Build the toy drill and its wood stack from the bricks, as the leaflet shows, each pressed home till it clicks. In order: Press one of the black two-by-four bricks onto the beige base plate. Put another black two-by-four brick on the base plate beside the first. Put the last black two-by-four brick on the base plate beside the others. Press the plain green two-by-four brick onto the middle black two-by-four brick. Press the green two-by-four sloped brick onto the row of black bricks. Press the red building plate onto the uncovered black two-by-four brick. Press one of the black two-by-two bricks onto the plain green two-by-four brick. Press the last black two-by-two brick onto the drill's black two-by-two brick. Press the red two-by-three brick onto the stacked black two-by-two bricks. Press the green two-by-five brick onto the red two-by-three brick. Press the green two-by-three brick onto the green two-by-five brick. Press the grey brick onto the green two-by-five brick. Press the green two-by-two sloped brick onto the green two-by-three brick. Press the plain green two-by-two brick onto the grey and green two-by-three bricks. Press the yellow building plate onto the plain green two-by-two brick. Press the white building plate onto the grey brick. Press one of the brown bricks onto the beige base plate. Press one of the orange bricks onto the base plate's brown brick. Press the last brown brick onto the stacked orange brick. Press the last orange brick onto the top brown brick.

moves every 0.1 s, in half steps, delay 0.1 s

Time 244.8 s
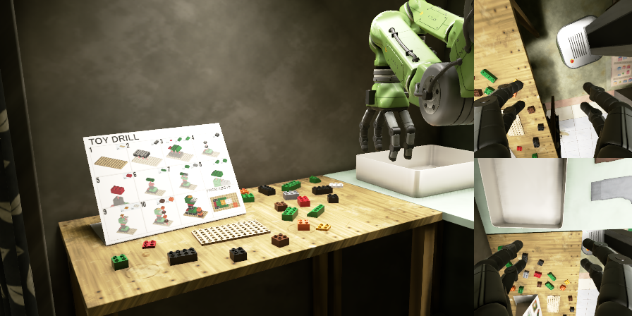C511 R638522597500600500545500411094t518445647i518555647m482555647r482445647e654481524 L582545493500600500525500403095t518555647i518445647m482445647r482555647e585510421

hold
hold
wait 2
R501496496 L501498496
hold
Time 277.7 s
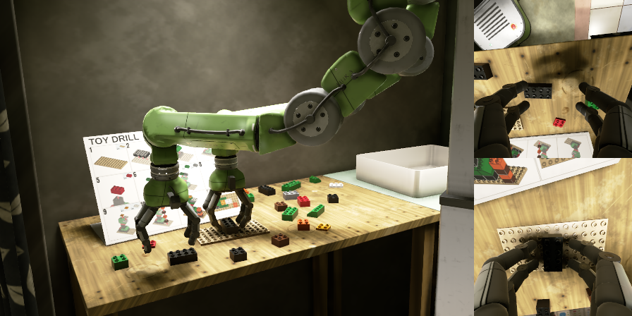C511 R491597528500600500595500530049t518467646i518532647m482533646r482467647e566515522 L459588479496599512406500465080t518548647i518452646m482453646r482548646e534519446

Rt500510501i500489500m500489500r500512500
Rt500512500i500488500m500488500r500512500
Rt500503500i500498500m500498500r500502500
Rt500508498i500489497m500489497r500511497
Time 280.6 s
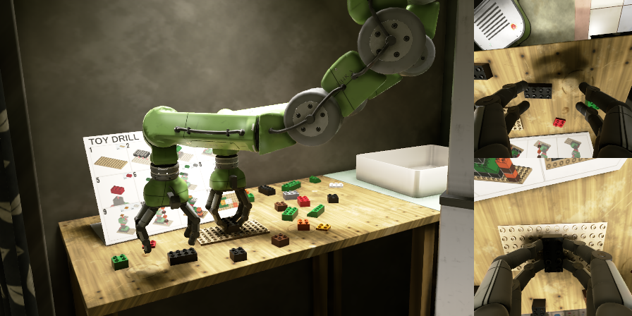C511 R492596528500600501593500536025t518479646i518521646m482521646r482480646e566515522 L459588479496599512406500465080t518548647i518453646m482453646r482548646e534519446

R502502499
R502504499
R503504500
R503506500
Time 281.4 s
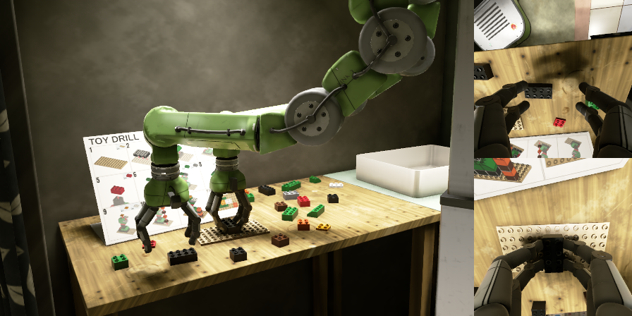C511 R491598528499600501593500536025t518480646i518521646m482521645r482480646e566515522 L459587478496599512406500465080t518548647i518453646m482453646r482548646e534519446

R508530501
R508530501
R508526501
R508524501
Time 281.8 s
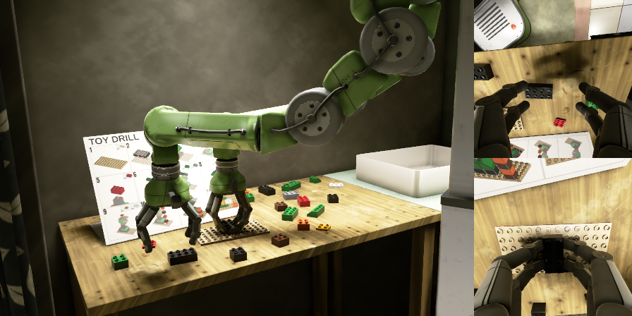C511 R491598528499600501593501536025t518480645i518521646m482522645r482481645e566515522 L459587478495599512406500465080t518548647i518453646m482453646r482548646e534519446

R506514501
R506504501
R506502501
hold
hold
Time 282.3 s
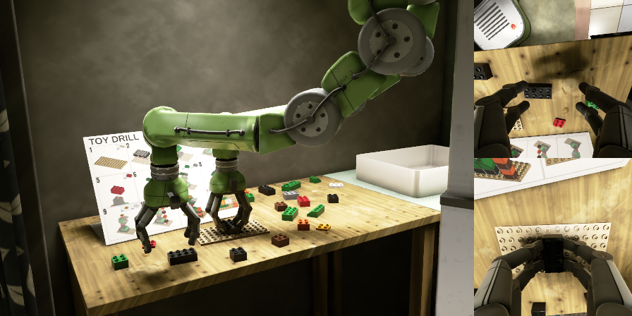C511 R491598528500600501593500536025t518480645i518521646m482522645r482481645e566516522 L459588479496599512406500465080t518548647i518453646m482453646r482548646e534519446

hold
R503500500t500512496i500482494m500482494r500517494
R503498500t500501500i500499500m500499500r500501500
R500498500t500499500i500501500m500501500r500499500
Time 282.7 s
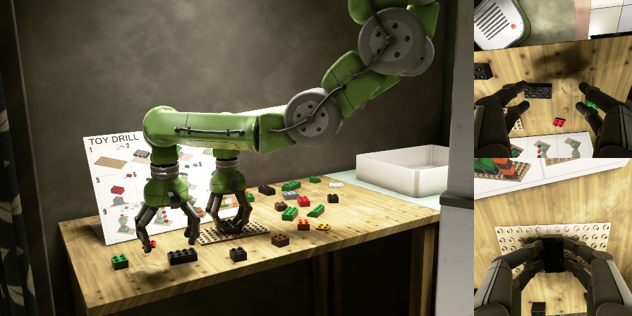C511 R491598528500600501593500536025t518480646i518521646m482522645r482480646e566515522 L459588478496599512406500465080t518548647i518453646m482453646r482548646e534519446

Rt500499500i500501500m500501500r500499500
R503498500t500498500i500501500m500501500r500499500
Rt500498500i500502500m500502500r500498500
Rt500491500i500508500m500508500r500491500
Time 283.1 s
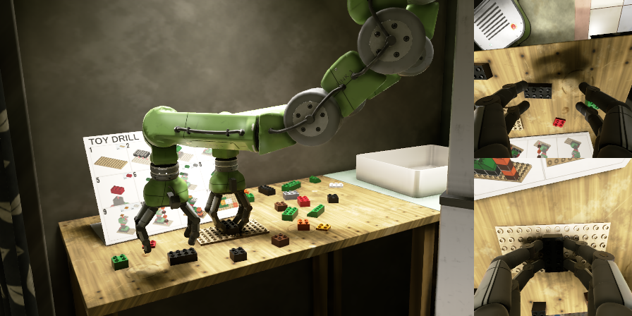C511 R491598528500600501593500536030t518477646i518524646m482524646r482478646e566515522 L459588479496599512406500465080t518548647i518453646m482453646r482548646e534519446

Rr500490500
Rr500493500
hold
hold
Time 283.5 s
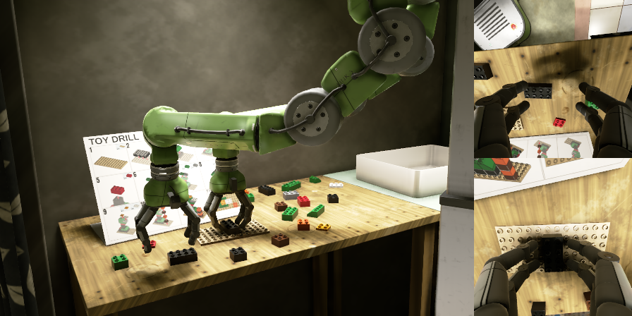C511 R491598528500600501593500536046t518469646i518531646m482531646r482469646e566515522 L459588479496599512406500465080t518548647i518453646m482453646r482548646e534519446

hold
R503488500t500494500i500506500m500506500r500494500
R505474503t500488500i500512500m500511500r500488500
R513460513498506501500t500485500i500516500m500515500r500484500e514488504 Le498502501
R524454527497514500500
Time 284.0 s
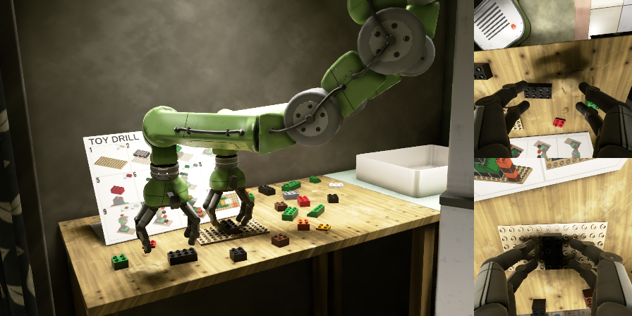C511 R491596528500600501593500536053t518465646i518534646m482535646r482466646e567515522 L459588479496599512406500465080t518548647i518453646m482453646r482548646e534519446

R539466545497522500500m500507500
R551488559496530498500i500502500r500498500
R556496566496536498500
R554498564496538498500
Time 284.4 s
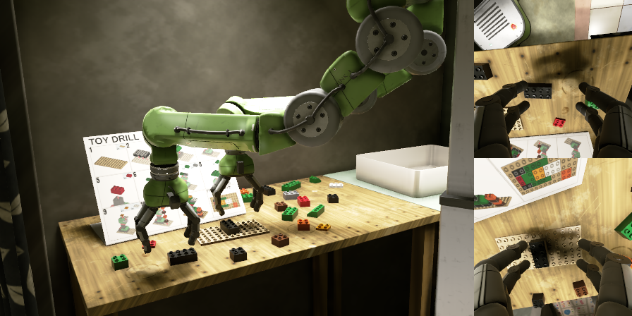C511 R497589535499600499597501524079t518453646i518548646m482547646r482452646e574515525 L459588479496599512406500465080t518548647i518453646m482453646r482548646e534519446

R552496561499538498500
R548494559499538498500
R542492556497538500500
R540494555497538500500
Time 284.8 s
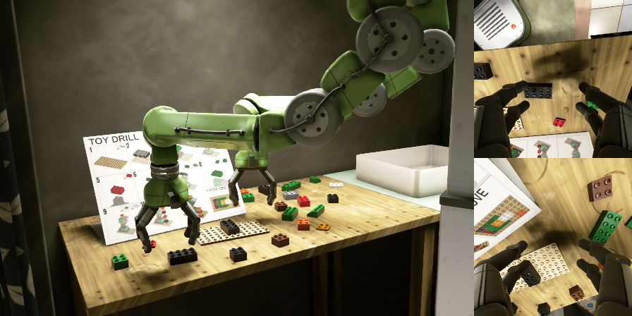C511 R509588550499600496600500493080t518452646i518548646m482548646r482452646e583517528 L459588479496599512406500465080t518548647i518453646m482453646r482548646e534519446

R535496556497538500500
R531496557497538500500
R528500560497538500500
R523500564498538501500
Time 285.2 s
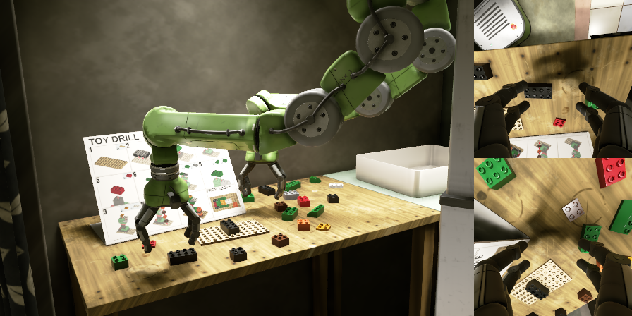C511 R517587562497600494594500465080t518452646i518548646m482548646r482452646e586517531 L459588479496599512406500465080t518548647i518453646m482453646r482548646e534519446

R518500567498536501500
R513500574498538501500
R509500585498538501500
R505498596498538501500
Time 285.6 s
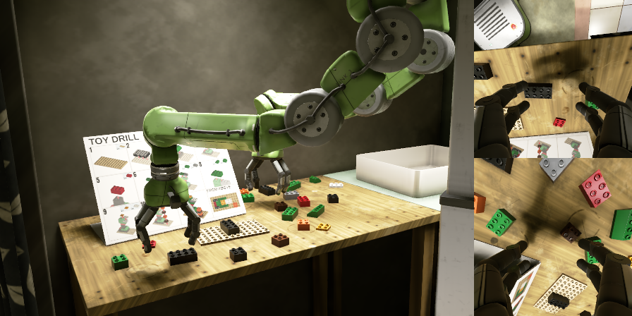C511 R520587577495600492580500440080t518452646i518548646m482548646r482452646e585517536 L459588479496599512406500465080t518548647i518453646m482453646r482548646e534519446

R502498604500534503500
R497498608500532503500
R492498602500528503500
R492498592501524502500
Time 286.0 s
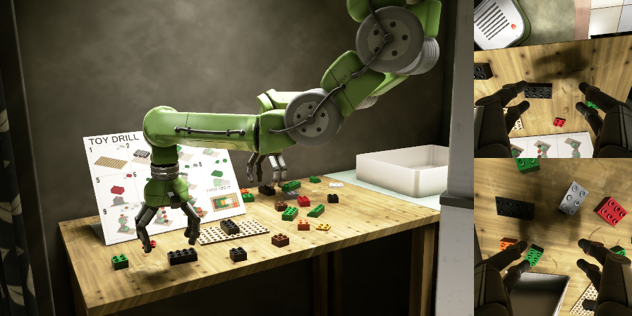C511 R521587596491599493564500423080t518452646i518548646m482548646r482452646e579514549 L459588479496599512406500465080t518548647i518453646m482453646r482548646e534519446

R495502573501518502500
R496506555501514502500
R496508534503508500500
R498508517503504500500
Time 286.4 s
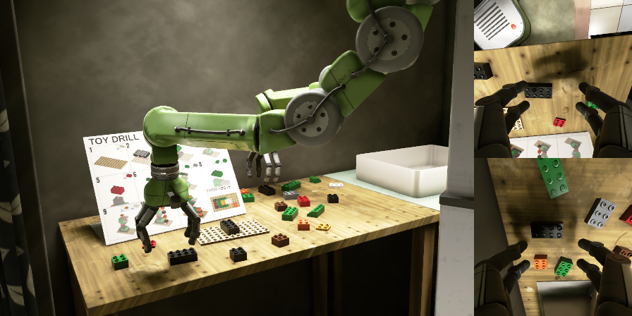C511 R519588616489599493549499413080t518452646i518548646m482548646r482452646e573507562 L459588479496599512406500465080t518548647i518453646m482453646r482548646e535519446

hold
hold
R500498497
hold
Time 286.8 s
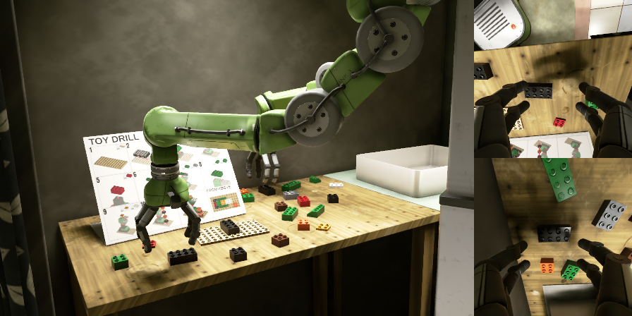C511 R518590618489599494548500412080t518452646i518548646m482548646r482452646e572506564 L459588479496599512406500465080t518548647i518453646m482453646r482548646e535519446

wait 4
R500498497
hold
hold
hold
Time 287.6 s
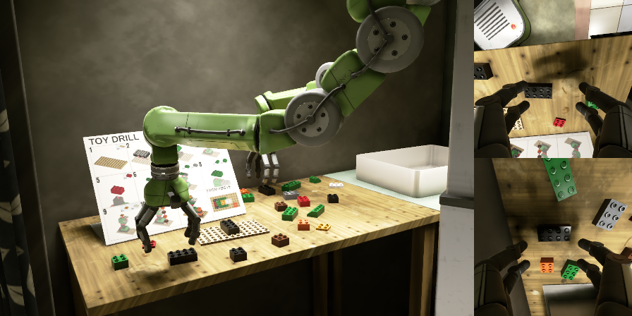C511 R518590618489599494548500412080t518452646i518548646m482548646r482452646e572506564 L459588479496599512406500465080t518548647i518453646m482453646r482548646e535519446

R503504497
R505512496500502500500
R507522497
R506530498
R504528499
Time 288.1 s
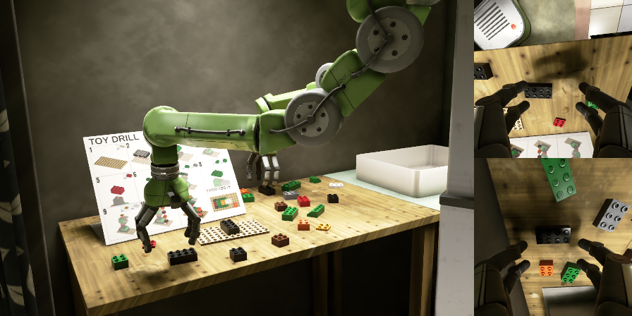C511 R519593618489599494547500412080t518452646i518548646m482548646r482452646e572507564 L459588479496599512406500465080t518548647i518453646m482453646r482548646e535519446

R503522497
R503514497500500500500
R502508499
hold
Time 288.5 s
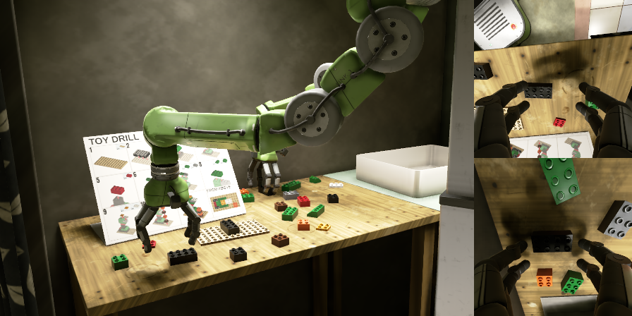C511 R519598618489599494547500412080t518452646i518548646m482548646r482452646e571507565 L459588479496599512406500465080t518548647i518453646m482453646r482548646e535519446

R502500496
hold
hold
Rt500504500i500497500m500496500r500503500
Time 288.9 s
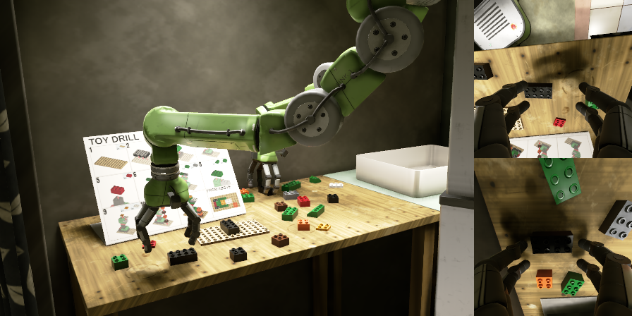C511 R519599618489599494547500412080t518452646i518548646m482548646r482452646e571507566 L459588479496599512406500465080t518548647i518453646m482453646r482548646e535519446

R502498499t500509500i500491500m500491500r500509500
Rt500512500i500488500m500487500r500513500
Rt500512500i500488500m500487500r500512500
Rt500511500i500488500m500488500r500512500
Rt500503500i500494500m500495500r500505500
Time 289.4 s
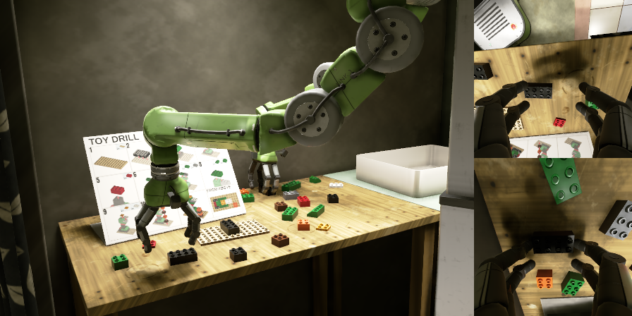C511 R519599618489599494547500412060t518463646i518539647m482536646r482463646e571507566 L459588479496599512406500465080t518548647i518453646m482453646r482548646e535519446

Rt500512497i500478495m500484496r500516496
Rt500522494i500465490m500473491r500527491
R502496499t500526492i500461487m500471489r500529489
R502488496t501531491i500458486m500478491r500523491
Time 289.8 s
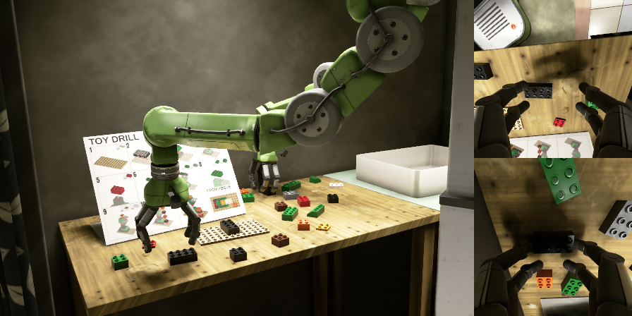C511 R519599618489599494547500412058t518464646i518537646m482519643r482481643e571507566 L459588479496599512406500465080t518548647i518453646m482453646r482548646e535519446

R504476492m500489496r500511496
R506462475m500493498r500507498
R506452454r500507497
R509456426500502500500
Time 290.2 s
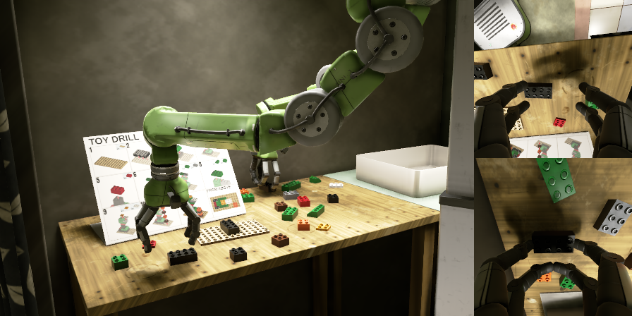C511 R519594616489599494547500412057t519465646i518538646m482506639r482494639e573509562 L459588479496599512406500465080t518548647i518453646m482453646r482548646e535519446

R510466404
R507478391497504500500
R502486391
R495492391499504498500
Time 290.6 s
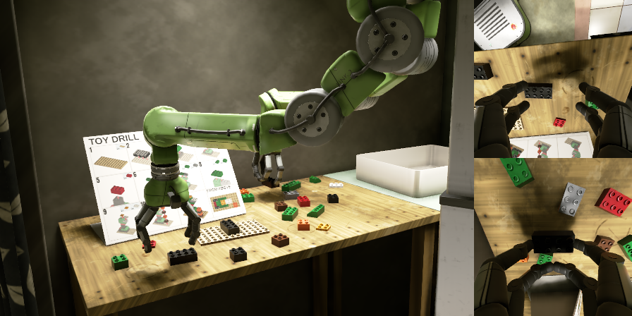C511 R521587597489599495545501411057t519465646i518538646m482506639r482494639e582516546 L459588479496599512406500465080t518548647i518453646m482453646r482548646e535519446

R487492392
R477490395497504500500
R467488398498504501500
R456488401498504501500e496496473 Le498502501
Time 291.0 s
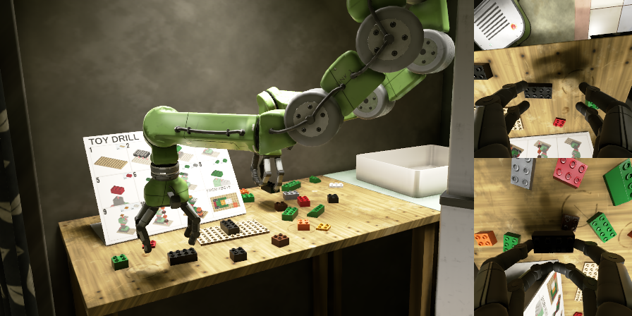C511 R518585575489599495543500410057t519465646i518538646m482506639r482494639e588520533 L459588479496599512406500465080t518548647i518453646m482453646r482548646e534519446

R447488406498504501500
R440492413497504500500t499530491i501457485
R433500418497504500500i501457485
R432506422i501457485
